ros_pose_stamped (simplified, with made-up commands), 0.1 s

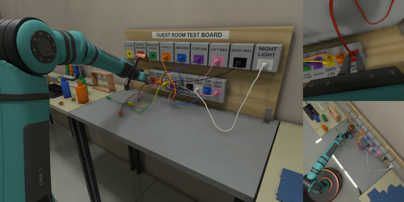R 746 544 114, 79 28 -55, -34 94 0, 16. Camera 208 -393 446, 47 79 -39, 85 -53 -5
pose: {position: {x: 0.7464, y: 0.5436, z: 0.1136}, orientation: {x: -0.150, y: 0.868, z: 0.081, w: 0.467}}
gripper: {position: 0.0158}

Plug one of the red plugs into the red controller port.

pose: {position: {x: 0.7499, y: 0.5425, z: 0.1137}, orientation: {x: -0.146, y: 0.869, z: 0.079, w: 0.467}}
gripper: {position: 0.0000}
